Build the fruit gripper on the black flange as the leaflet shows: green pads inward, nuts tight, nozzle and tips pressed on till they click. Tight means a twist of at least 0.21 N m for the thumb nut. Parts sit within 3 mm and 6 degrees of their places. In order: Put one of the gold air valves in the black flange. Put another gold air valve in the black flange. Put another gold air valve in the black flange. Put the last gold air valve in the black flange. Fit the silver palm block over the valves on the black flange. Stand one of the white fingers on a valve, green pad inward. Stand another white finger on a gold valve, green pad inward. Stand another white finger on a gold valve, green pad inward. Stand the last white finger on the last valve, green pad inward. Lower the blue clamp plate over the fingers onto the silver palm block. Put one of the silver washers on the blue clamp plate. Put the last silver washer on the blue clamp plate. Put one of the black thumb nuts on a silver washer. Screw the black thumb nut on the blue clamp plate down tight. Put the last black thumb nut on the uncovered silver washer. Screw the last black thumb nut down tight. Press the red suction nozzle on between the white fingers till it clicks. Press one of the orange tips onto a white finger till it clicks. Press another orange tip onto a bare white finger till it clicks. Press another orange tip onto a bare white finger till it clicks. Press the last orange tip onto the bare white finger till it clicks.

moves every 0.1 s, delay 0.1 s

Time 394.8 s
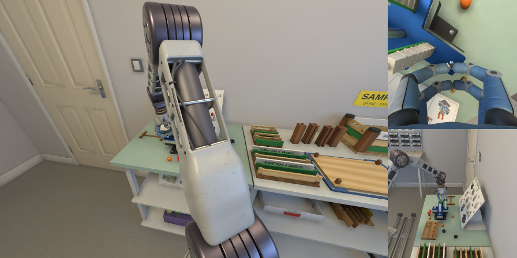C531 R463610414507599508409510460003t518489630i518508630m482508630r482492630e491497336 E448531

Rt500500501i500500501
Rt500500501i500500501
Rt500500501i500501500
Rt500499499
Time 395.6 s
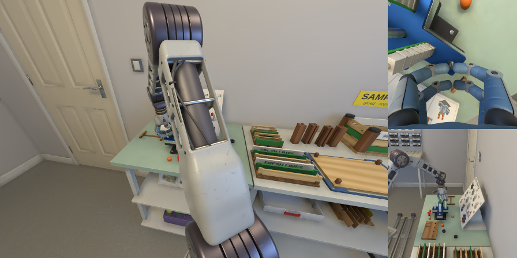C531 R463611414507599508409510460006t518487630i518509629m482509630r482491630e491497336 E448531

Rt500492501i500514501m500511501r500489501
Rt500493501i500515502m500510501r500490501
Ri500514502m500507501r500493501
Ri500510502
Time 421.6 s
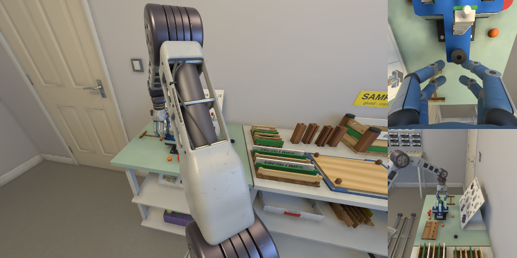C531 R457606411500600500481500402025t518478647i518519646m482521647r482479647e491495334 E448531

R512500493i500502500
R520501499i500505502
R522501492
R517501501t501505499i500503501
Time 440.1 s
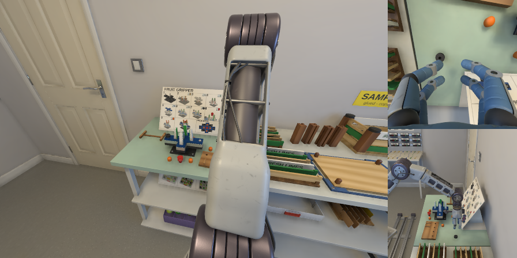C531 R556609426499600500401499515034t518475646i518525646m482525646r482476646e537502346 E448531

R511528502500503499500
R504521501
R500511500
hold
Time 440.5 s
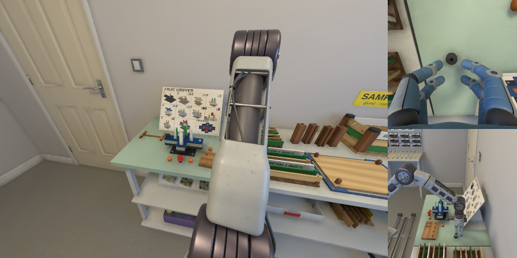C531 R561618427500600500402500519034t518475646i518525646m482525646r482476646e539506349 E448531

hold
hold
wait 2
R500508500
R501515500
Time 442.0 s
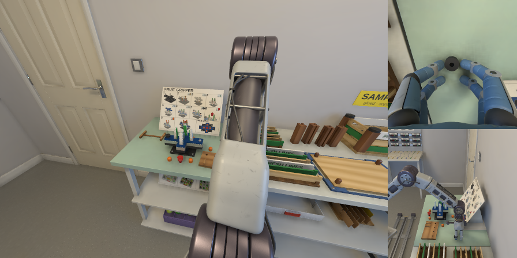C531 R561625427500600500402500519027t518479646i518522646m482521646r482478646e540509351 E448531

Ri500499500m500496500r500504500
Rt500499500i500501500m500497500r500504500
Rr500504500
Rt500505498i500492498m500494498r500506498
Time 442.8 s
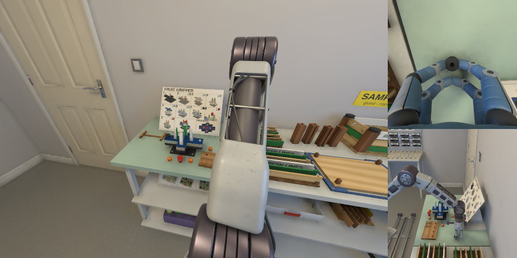C531 R561625427500600500402500519020t518483646i518518646m482504641r482494641e540509351 E448531

R494481497501504500500t500524488i500465482m500479488r500521488
R484478492500510500500t500523489i500466483m500480489r500520489
R471479485500517500500t500523490i500467483r500520490
R461481480500524500500i500467484m500481489r500519490
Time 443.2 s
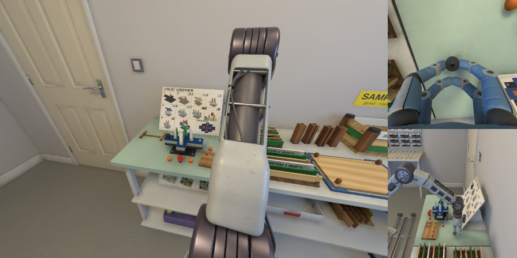C531 R557618424500600500404500528020t518483645i518518646m482504641r482494641e538504348 E448531

R454481477500528500500
R450481475499530501500t500521490i500469485m500482490r500518490
R450480474500530501500t500520491i500470486m500484491r500516491
R451480474500530501500t500519492i500471487m500485492r500515492
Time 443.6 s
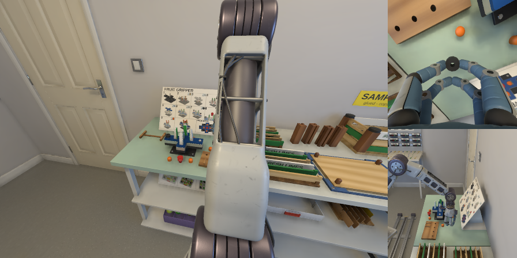C531 R538610415500600501422500563020t518483646i518519646m482504642r482494642e528494338 E448531

R454481476499528500500t500518492i500472488m500486493r500514493
R459484479499525501500i500473488
R467488483499520501500t500517493m500487494r500513494
R474491487500516501500i500474489
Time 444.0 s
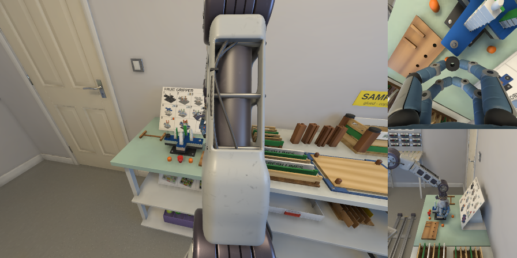C531 R520603405500600501451499587020t518483646i518519646m482505642r482494642e520487327 E448531

R482498491500511500500m500488494r500512494
R491504495500506500500t501516493i500475489
R497508499t501516494i500476490m500489494r500511495
hold
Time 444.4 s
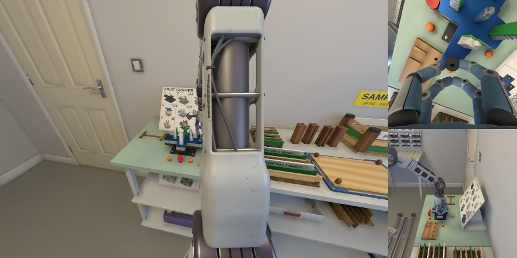C531 R514603402500600501463499593020t519483646i518519646m482505642r482494642e516485324 E448531

R500501500t500515494i500477490m500490495r500510495
Ri500477491
Ri500478491m500491495r500509495
Rt500514495i500479492m500492496r500509496
Rr500508496
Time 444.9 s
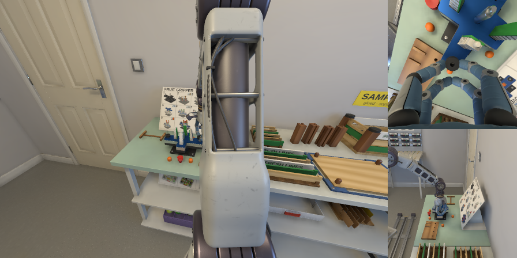C531 R514603402500600501463499593020t519482646i518519646m482505642r482494642e517485324 E448531

hold
hold
R501503500i500481493m500493497r500507497
R502505500t500513495
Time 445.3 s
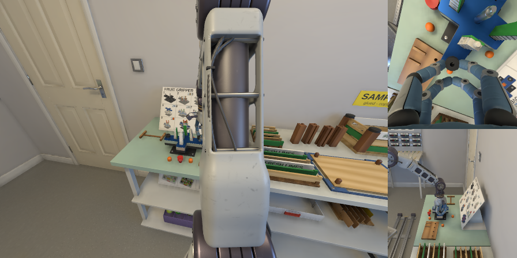C531 R514603402500600501463499593020t519482647i518518646m482505642r482494642e517485324 E448531

R502506500m500494497r500506497
R501505501i500482493
hold
hold
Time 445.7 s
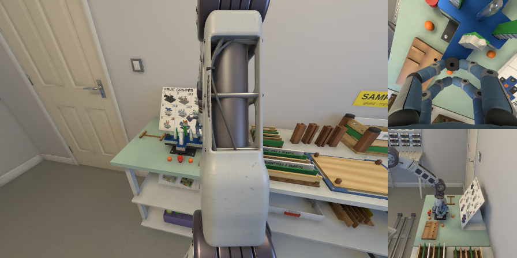C531 R514605402500600500463500593020t519482647i518518646m482505643r482493643e517486325 E448531

hold
R500502497500520500500
R501502494500539500500
R500502492500549500500i501481493m500493497r500507497
R499502493500547500500
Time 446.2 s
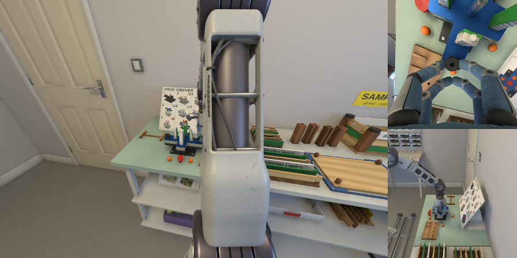C531 R514605401499600500488500599020t519482647i518518646m482505643r482493643e517485325 E448531

R499502495500531499500
R499502498500513499500
hold
R500502500500501500500
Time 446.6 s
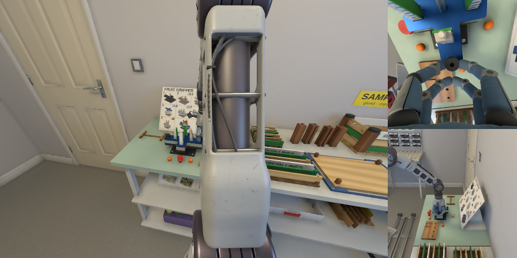C531 R514605398500600500532500595020t519482647i518518646m482505643r482493643e517484323 E448531

Rt500511496i501486495m500495497r500505498
Rt500504499i500495499m500498499r500502499
Rt500499500i500501500m500501500r500499500
hold
Rt500499500i500501500m500501500r500499500
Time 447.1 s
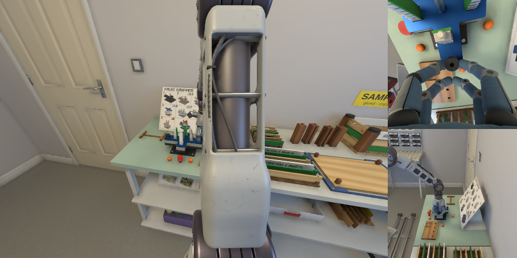C531 R514605398500600500532500595022t519481647i518519646m482506643r482493643e517484323 E448531

Ri500501500m500501500r500499500
Rt500497500i500503500m500503500r500497500
Rt500494500i500506500m500510502r500490502
Ri500505500m500513502r500488502
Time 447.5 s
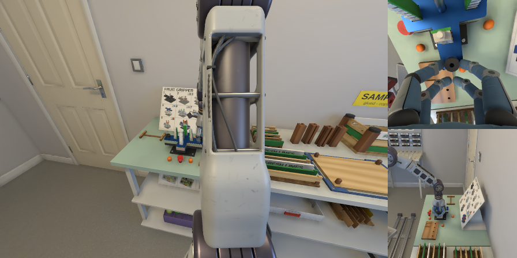C531 R514606398500600500532500595030t519477647i518522646m482510643r482489643e517485323 E448531

Rt500499500i500503501m500512503r500489503
Ri500499500m500509502r500493502
Ri500499500r500496501
hold
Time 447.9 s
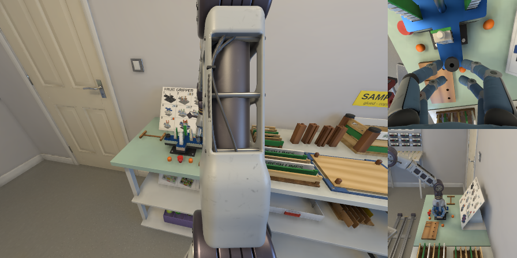C531 R514606398500600500532500595033t519476647i518524647m482522646r482478646e517485323 E448531

Rr500498501
hold
R498500500500499500500t500503499i500498500m500499500r500501500
R490499496500492500500i500497499m500498500r500503499
R485498493500485500500t500508498i500490497m500491498r500510497
R496498497500488500500t500499500i500499500m500501500r500501500
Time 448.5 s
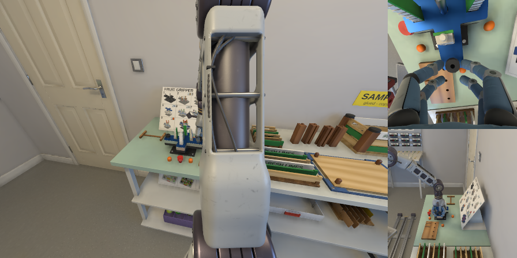C531 R513605398500600500529500596030t519478646i518523646m482522646r482477646e516484323 E448531

R511500501500495500500t500503499i500490498m500495499r500505499
R519501496t500497501i500497500m500503501r500496501
R518500491i500495500m500502501r500497501
R514500505i500494499
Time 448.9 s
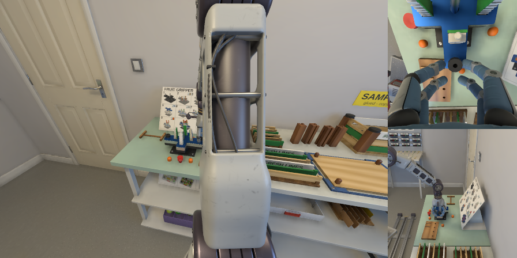C531 R515605396500600501518499598031t519480646i518527647m482519646r482481645e518483321 E448531

R509500523i500492499
R497501520i500496499
R486500504i500499500
R479500503t500504499i500501500
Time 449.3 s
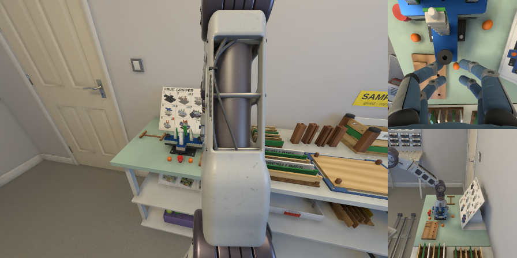C531 R517605401500600500518500598030t518474647i518520646m482521646r482479646e517486325 E448531

R479500508t501506499
R485500496t501508498
R492500480t501509498i500501500
R505500482t500504499
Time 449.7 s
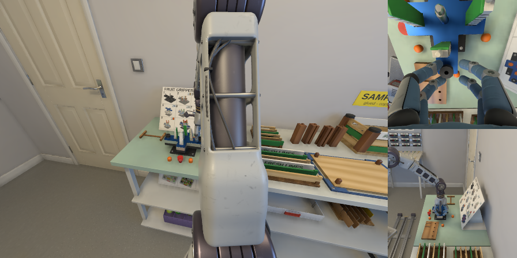C531 R510605400500600500518500598026t519479646i518521647m482521646r482479646e515485323 E448531

R515501495t500499500
R520500496
R519500491t500498501i500495499
R514500505
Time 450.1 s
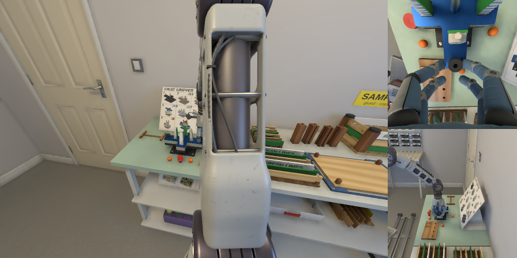C531 R515605397500600501518499598030t519480646i518526647m482521646r482478646e517484322 E448531

R509501523i500492498
R496501520i500497499
R486500504i500500501
R479500503i500501501
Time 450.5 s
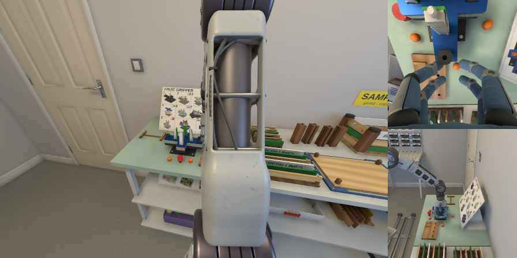C531 R517605401500600500518500598030t518474648i518520646m482521646r482478646e517486325 E448531

R479500508t501506498
R485500496t501508498
R492500480t500509497
R504499482t500504499
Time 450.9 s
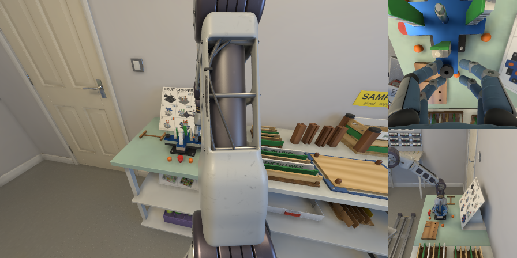C531 R510605400500600500518500598026t519479646i518521647m482521646r482478646e515485323 E448531

R515500495t500499500
R520501496t500497501i500497499
R519501492
R514500505i500494498
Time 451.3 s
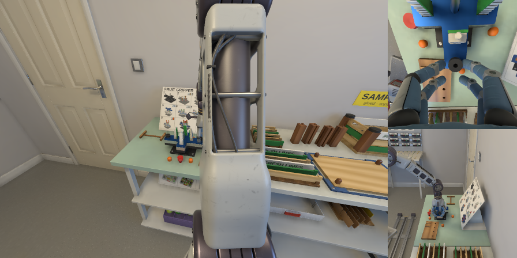C531 R515605397500600501518499598030t519480646i518526648m482521646r482478646e517484322 E448531

R509500522i500492498
R496501519i500497499
R486500504i500500501
R479500504t500504499i500501500
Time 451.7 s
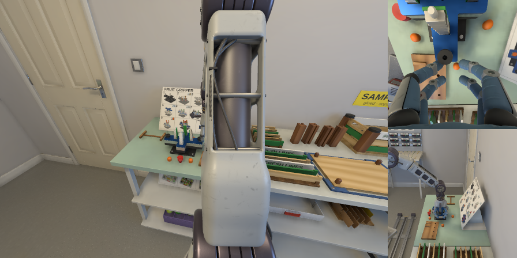C531 R518606401500600500518500598030t518475647i518520646m482521646r482478646e518486325 E448531

R480500508t501506499i500501500
R485500496t501508498
R490499479t501509498
R495499479t500504499
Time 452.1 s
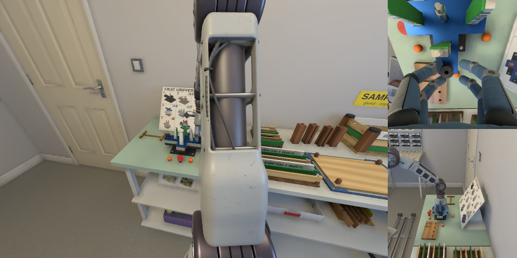C531 R510606400500600500518500598026t519479646i518521646m482521646r482478646e515485323 E448531

Rt500499500
hold
Rt500498501
R501501500i500497500
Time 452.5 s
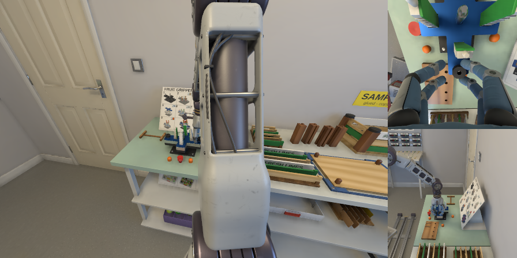C531 R509605396500600501518499598029t519479646i518524647m482521646r482478646e515484322 E448531

R509500502
R517500504i500496500
R521501497
R519501491i500493498
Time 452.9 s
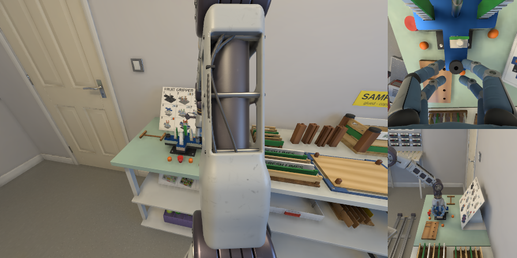C531 R514605398500600501518499598031t519479647i518525648m482521646r482478646e516484322 E448531

R515500505i500492498
R509500523i500491497
R497501519i500496499
R485500504i500501500
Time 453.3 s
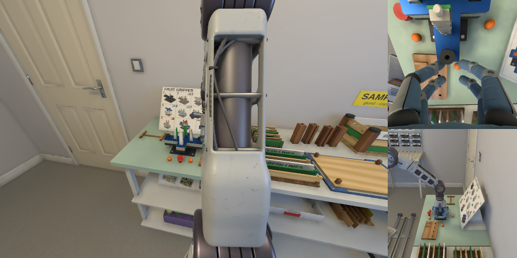C531 R518606401500600500518500598027t519476647i518519646m482521646r482478646e518485325 E448531

R479499503i500503501
R479500508501500500500t501506498
R485500496
R491500480t500508497
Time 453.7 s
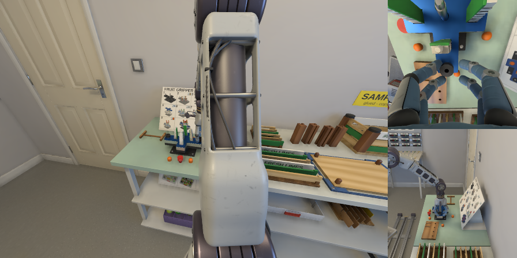C531 R511606402500600500517500598030t519475647i518521646m482521646r482478646e516486326 E448531

R505499482t500504499
R515500495t500500501
R520501496t500498501
R519501491
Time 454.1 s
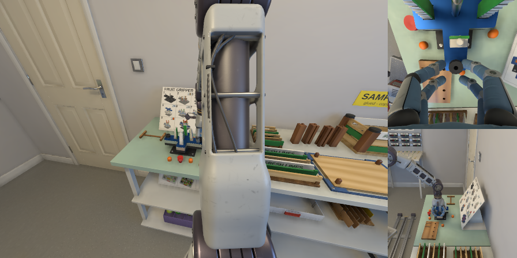C531 R514606398500600501518499598030t519480646i518526647m482521646r482478646e516484322 E448531

R515500505i500494499
R509500523i500492498
R496501519i500497499
R485500504
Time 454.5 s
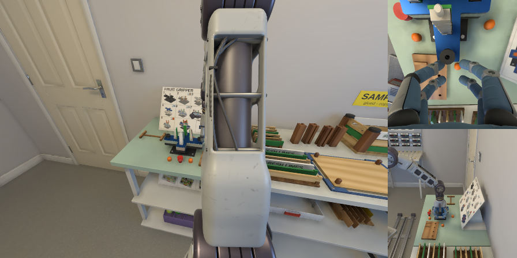C531 R518606401500600500518500598030t518475647i518520646m482521646r482478646e518486326 E448531

R479500503i500501500
R480500508t501506499
R485500496t500508498
R491500480t500509498
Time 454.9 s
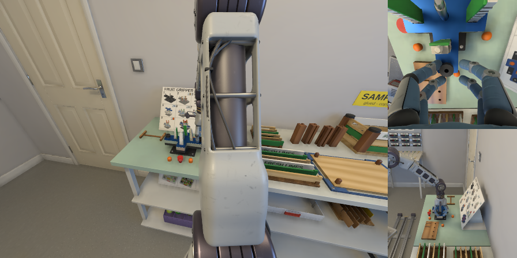C531 R511606402500600500517500598028t519477647i518521646m482521646r482478646e515486326 E448531

R504499482t500504499
R515500495t500499500
R521501496i500498500
R519501491t500498501
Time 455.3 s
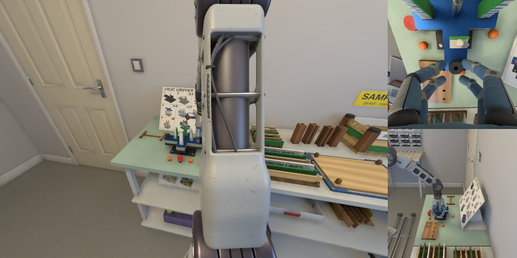C531 R514606398500600501518499598029t519480646i518525647m482521646r482478646e516484322 E448531

R514500505i500494499
R508500522i500493499
R497501519
R486500504i500499500
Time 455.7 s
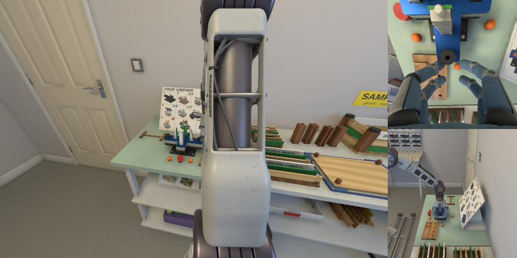C531 R518606401500600500518500598029t518476648i518521647m482521646r482478646e518485324 E448531

R479500504i500501500
R479500508t501506498
R485500496
R492500480t501509497
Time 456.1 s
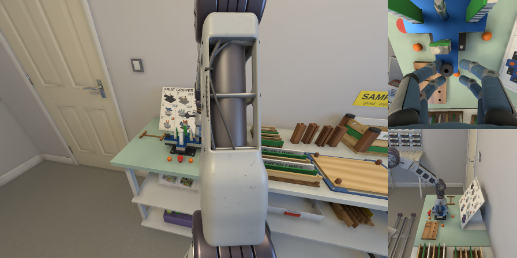C531 R511606402500600500517500598031t518475648i518521647m482521646r482478646e516486326 E448531

R504499482t500504499
R514500496t500499500
R514501503
Rt500498501i500496499
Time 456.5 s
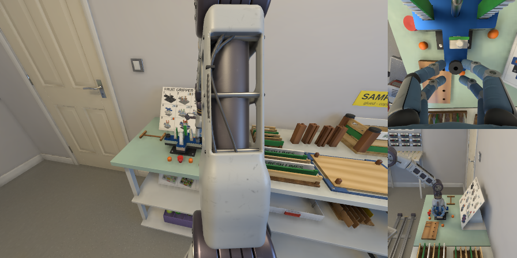C531 R513606398500600501518499598029t519480646i518525647m482521646r482478646e516484323 E448531

R501500500i500495499
hold
R501500498i500495499
R507500493i500494499
R512500490
R513500505i500492498
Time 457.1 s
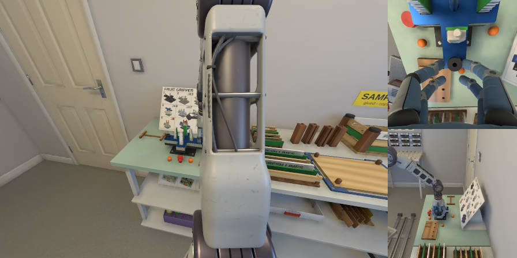C531 R516606397500600501518499598031t519479647i518526648m482521646r482478646e518484322 E448531

R508501522i500491498
R497501519i500496499
R486500504i500502500
R479500503
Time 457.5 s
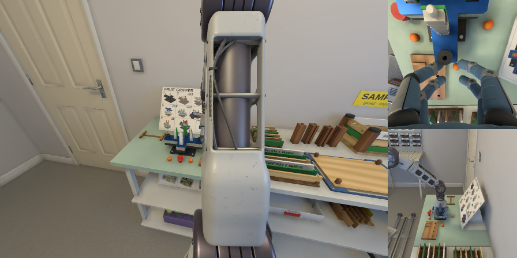C531 R517606401500600500517500598028t518474648i518518646m482521646r482478646e517486326 E448531

R479500508t501506498
R484500496t501508498i500502501
R491500480t500509498
R505499482t500504499
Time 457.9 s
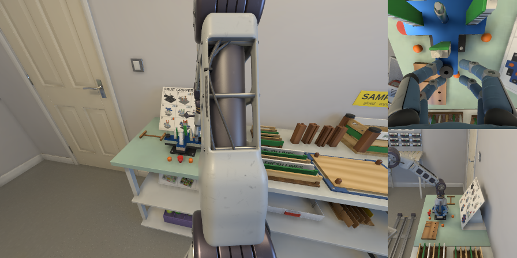C531 R510606402500600500517500598028t519477647i518521646m482521646r482478646e515486326 E448531

R516500495t500499500
R520500496
R518500491t500498501i500496499
R514500505i500494498
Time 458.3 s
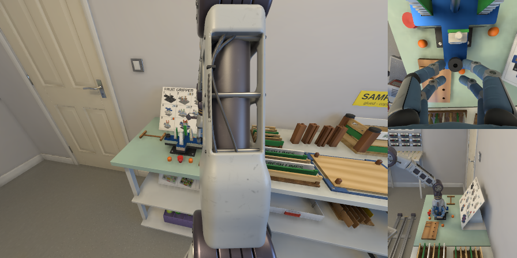C531 R515606397500600501518499598031t519479646i518527648m482521646r482478646e518484321 E448531

R509501522i500492498
R497501519i500496499
R486500504i500500501
R479500504i500501500
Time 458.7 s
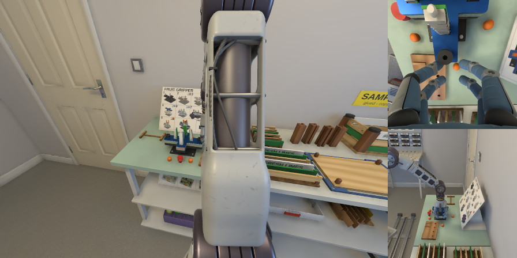C531 R517606401500600500518500598030t518474648i518520646m482521646r482478646e517486326 E448531

R479500508t501506498
R484500496t501508498i500501500
R491500480t500509497
R505499482t500504499
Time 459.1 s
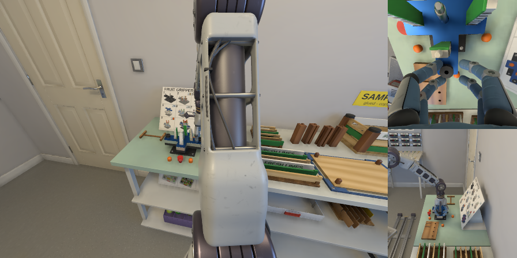C531 R510606402500600500517500598028t519477647i518521646m482521646r482478646e515486326 E448531

R515500495t500499500
R520501496
R519501491t500498501i500496499
R515500505i500494499
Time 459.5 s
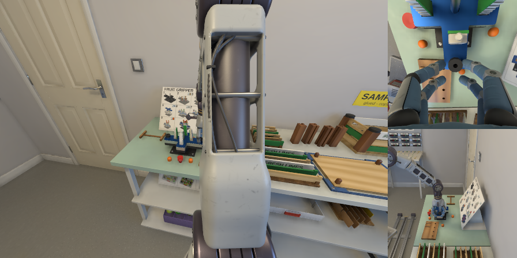C531 R514606397500600501518499598030t519480646i518526648m482521646r482478646e517484322 E448531

R509500522i500492498
R496500519i500497499
R485500504
R479500504i500501500
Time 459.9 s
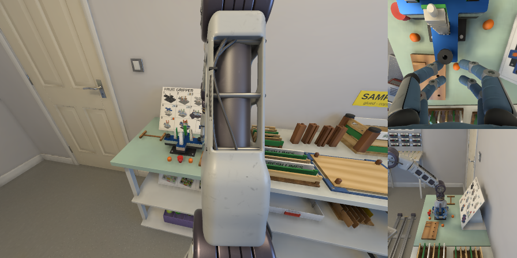C531 R518606401500600500518500598029t518475647i518520646m482521646r482478646e518486326 E448531

R480500508t501506498
R485500496t501508498
R491500480t500509498
R504499482t500504499
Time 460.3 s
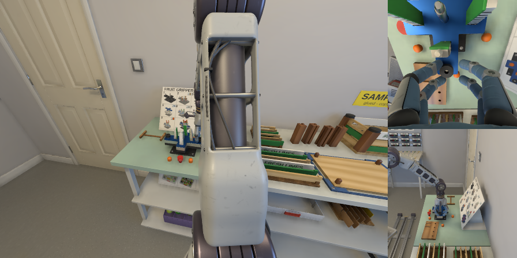C531 R511606402500600500517500598028t519477647i518521646m482521646r482478646e515486326 E448531

R514500497t500499500
R514501505i500498500
R507500506t500498501
R501500504i500496500
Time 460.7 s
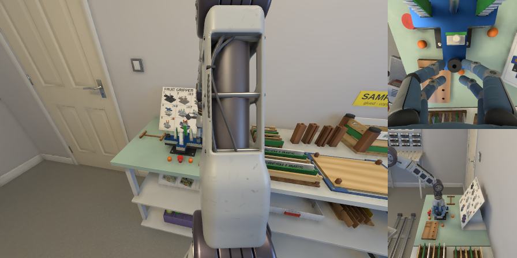C531 R514606398500600501518499598028t519480646i518524647m482521646r482478646e517485323 E448531

Ri500498500
hold
Ri500501500
R500500500500499500500t500499499i500502500m500502500r500499500
R500500501500496500500t499497499i500504500m500503500r500497500
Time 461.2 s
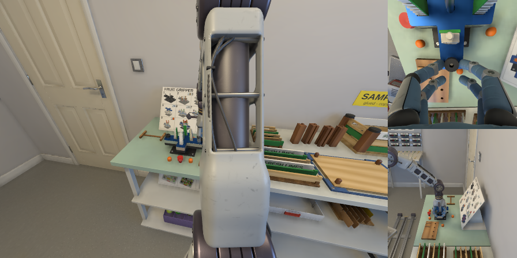C531 R514606399500600501518499598027t519478647i518521647m482521646r482478646e517485324 E448531

R500500502500491500500i500503500
R500500503500485500500t500498500
R500500503500479500500
R500500504500475500500
